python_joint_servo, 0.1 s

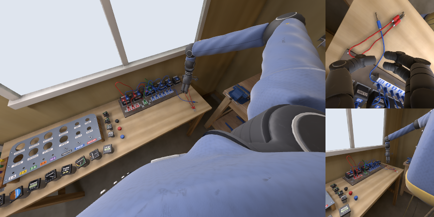R joints 93 59 -121 95 -68 5 -3, 672 -513 113, -15 2 -99, -61 78 11, 17, tips 0 -20 159, 15 19 160, -15 19 160. Torso joints 923. Base. Head -24 57. Camera 122 -38 876, 50 -22 -84, -40 -92 0
arm.servo_j([1.619, 1.023, -2.104, 1.654, -1.188, 0.080, -0.051])
arm.gripper.move(0.017)
arm.move_thumb(0.000, -0.020, 0.159)
arm.move_index(0.015, 0.019, 0.160)
arm.move_middle(-0.015, 0.019, 0.160)
torso.move(0.923)
base.move(0.000, 0.000, 0.000)
head.move(-0.411, 0.988)

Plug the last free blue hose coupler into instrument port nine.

arm.servo_j([1.567, 0.974, -2.109, 1.479, -1.282, 0.234, 0.019])
arm.move_thumb(0.000, -0.021, 0.159)
arm.move_middle(-0.015, 0.018, 0.160)
head.move(-0.409, 0.987)
